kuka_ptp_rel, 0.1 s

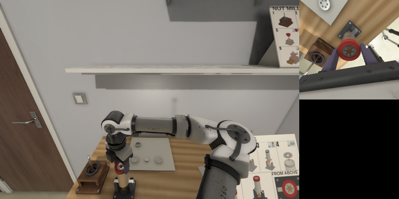R joints 44 109 -73 130 -65 90 121, 543 151 180, 1 0 -100, -53 -85 0, 57. Torso joints 628. Base. Camera 262 7 607, 92 7 -38, 8 -100 0

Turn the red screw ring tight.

PTP_REL {A1 0.17, A2 1.22, A3 -0.68, A4 0.10, A5 0.40, A6 -1.31, A7 11.43}
GRIP(71.7)
SET_torso({t1 1.5})
